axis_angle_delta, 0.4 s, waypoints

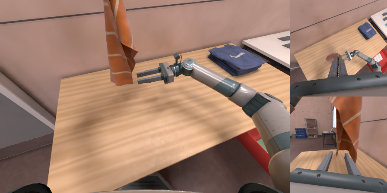R 602 29 1020, -13 98 -17, 99 11 -12, 51. L 615 122 1480, 36 -26 -90, -10 -96 24, 4. Base. Head 0 50. Camera 133 0 1433, 64 0 -77, 0 -100 0

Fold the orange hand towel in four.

right position: 0.0 0.3 -0.1; rotation: 0.92 -0.17 -0.35 0.3
left position: 0.0 -0.1 0.1; gripper: 0.6
base: 0.0 0.0 0.0
